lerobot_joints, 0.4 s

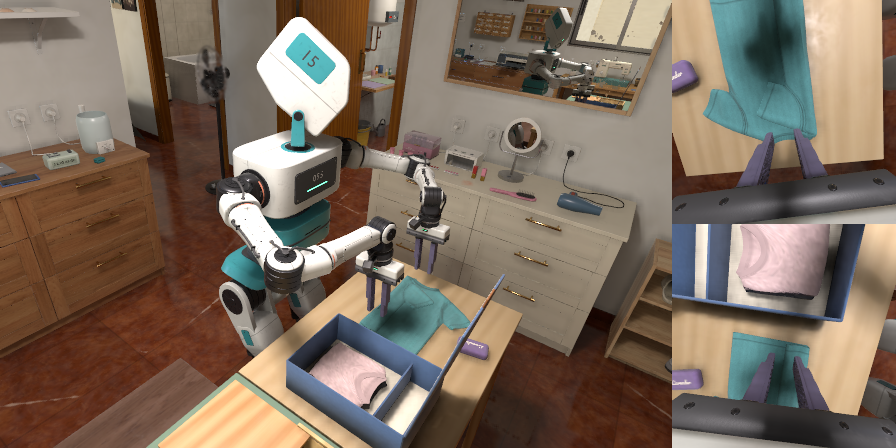R joints 82 27 -87 105 -101 90 -11, 435 -72 105, 8 0 -100, -100 1 -8, 32. L joints 73 48 -75 109 76 -94 -31, 452 208 105, 8 0 -100, -100 2 -8, 35. Torso joints 351. Base. Camera 839 -940 924, -47 73 -50, 82 58 6
{"right_j1.pos": 82.4, "right_j2.pos": 26.6, "right_j3.pos": -87.1, "right_j4.pos": 104.9, "right_j5.pos": -100.9, "right_j6.pos": 90.2, "right_j7.pos": -11.3, "right_grip.pos": 25, "left_j1.pos": 72.6, "left_j2.pos": 47.6, "left_j3.pos": -74.6, "left_j4.pos": 109.5, "left_j5.pos": 76.0, "left_j6.pos": -93.8, "left_j7.pos": -31.4, "left_grip.pos": 28, "t1.pos": 351.4, "forward.pos": 0.0, "left.pos": 0.0, "turn_left.pos": 0.0}

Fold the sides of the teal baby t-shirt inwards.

{"right_j1.pos": 82.2, "right_j2.pos": 23.1, "right_j3.pos": -86.8, "right_j4.pos": 91.2, "right_j5.pos": -99.6, "right_j6.pos": 89.0, "right_j7.pos": -21.4, "right_grip.pos": 22, "left_j1.pos": 74.3, "left_j2.pos": 37.1, "left_j3.pos": -74.9, "left_j4.pos": 91.0, "left_j5.pos": 75.4, "left_j6.pos": -93.4, "left_j7.pos": -39.4, "left_grip.pos": 28, "t1.pos": 351.5, "forward.pos": -0.2, "left.pos": 0.0, "turn_left.pos": 0.0}
